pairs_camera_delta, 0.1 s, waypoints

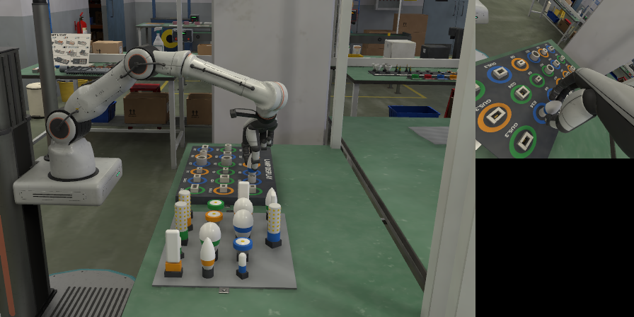R 51 12 1727, -1 95 33, -18 -32 93, 39, tips 21 36 177, 34 96 178, 9 97 178, -14 57 94, -30 55 85. Base. Camera 662, 1 -95 -32

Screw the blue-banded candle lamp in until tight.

position x=+0 y=-1 z=+0 rotation rx=-0.1 ry=+0.3 rz=+0.1 grip=-7 thumb thumb_x=+0 thumb_y=+5 thumb_z=+0 index index_x=+0 index_y=-4 index_z=+0 middle middle_x=+0 middle_y=-5 middle_z=+0 ring ring_x=+0 ring_y=+0 ring_z=+0 little little_x=+0 little_y=+0 little_z=+0 | base forward=+0 left=+0 turn_left=+0.0
